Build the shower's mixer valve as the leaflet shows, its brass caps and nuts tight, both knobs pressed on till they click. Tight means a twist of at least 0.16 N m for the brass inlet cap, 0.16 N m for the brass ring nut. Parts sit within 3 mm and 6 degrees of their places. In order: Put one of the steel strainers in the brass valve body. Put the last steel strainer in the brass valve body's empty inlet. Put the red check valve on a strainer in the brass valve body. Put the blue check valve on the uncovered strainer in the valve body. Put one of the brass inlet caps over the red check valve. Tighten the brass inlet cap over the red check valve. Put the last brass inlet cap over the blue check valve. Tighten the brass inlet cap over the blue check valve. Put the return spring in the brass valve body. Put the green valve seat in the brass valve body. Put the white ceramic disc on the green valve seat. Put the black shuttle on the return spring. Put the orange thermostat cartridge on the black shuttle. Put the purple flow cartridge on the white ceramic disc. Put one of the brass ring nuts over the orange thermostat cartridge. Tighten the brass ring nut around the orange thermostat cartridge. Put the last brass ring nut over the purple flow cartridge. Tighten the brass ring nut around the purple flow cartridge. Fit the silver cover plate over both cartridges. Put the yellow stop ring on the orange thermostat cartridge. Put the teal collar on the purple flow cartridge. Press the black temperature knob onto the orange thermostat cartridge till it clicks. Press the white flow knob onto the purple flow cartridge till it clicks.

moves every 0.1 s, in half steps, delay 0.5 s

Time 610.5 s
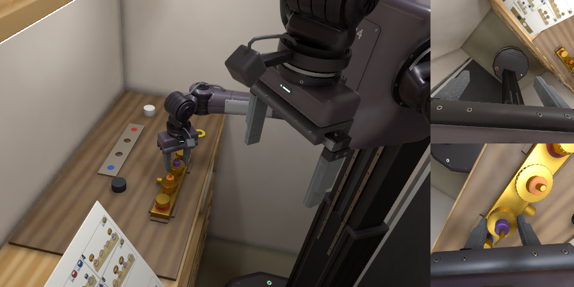C538 R492686458500600500409500459050e577625460 L529571331500600500450500587110e597501300

R500500500501608502500
R500500500501608502500
R500500500501608502500
R500500500501608502500
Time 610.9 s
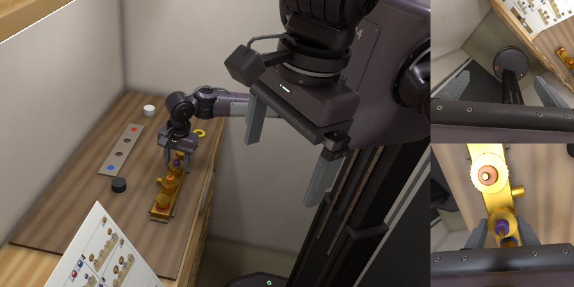C538 R492686458501600500408500540050e581624461 L529571331500600499450500587110e597501300

R500500500501608502500
R500500500501608502500
R500500500500608500500
R500500500500608500500
